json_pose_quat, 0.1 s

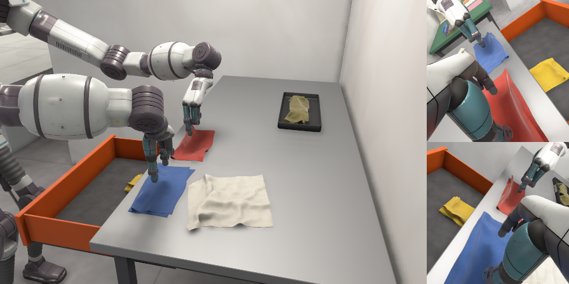R 832 -184 931, -1 -1 -100, -4 100 -1, 44, tips 22 14 153, 22 102 155, 9 54 92. L 839 118 935, 0 1 -100, -1 100 1, 45, tips 21 -13 153, 22 -103 155, 8 -55 92. Base. Camera 1188 -982 1435, -22 87 -44, 97 24 0
{"right": {"position": [0.832, -0.184, 0.931], "rotation": [0.006, 0.018, -1.000, 0.004], "gripper": 0.044, "thumb": [0.022, 0.014, 0.153], "index": [0.022, 0.102, 0.155], "middle": [0.009, 0.054, 0.092]}, "left": {"position": [0.839, 0.118, 0.935], "rotation": [0.001, 0.004, -1.000, -0.005], "gripper": 0.045, "thumb": [0.021, -0.013, 0.153], "index": [0.022, -0.103, 0.155], "middle": [0.008, -0.055, 0.092]}, "base": [0.000, 0.000, 0.000]}

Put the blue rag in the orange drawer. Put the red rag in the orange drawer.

{"right": {"position": [0.837, -0.181, 0.929], "rotation": [0.002, 0.017, -1.000, 0.006], "gripper": 0.045, "thumb": [0.022, 0.013, 0.153], "index": [0.022, 0.103, 0.155], "middle": [0.009, 0.054, 0.093]}, "left": {"position": [0.845, 0.120, 0.933], "rotation": [-0.004, 0.005, -1.000, -0.006], "thumb": [0.021, -0.014, 0.153], "index": [0.022, -0.102, 0.155]}}
